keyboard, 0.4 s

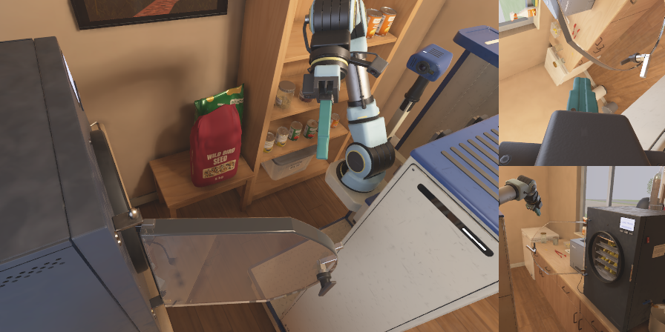R 169 355 344, -2 59 -81, 39 75 54, 0. Camera 1823, 9 76 64, 99 -12 0

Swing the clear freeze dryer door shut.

> a14 f12 s43 i18 q21 j27
